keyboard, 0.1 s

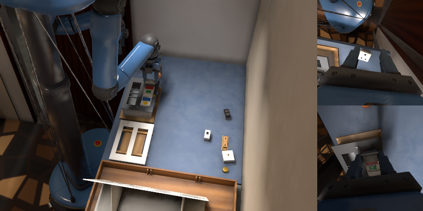R -38 1285 1295, 0 100 0, 98 0 -18, 44. L -196 1271 1506, 0 100 0, 14 0 99, 53. Base. Camera 2214, 0 75 66, 100 0 0

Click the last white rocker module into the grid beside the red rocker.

R> f2 x9
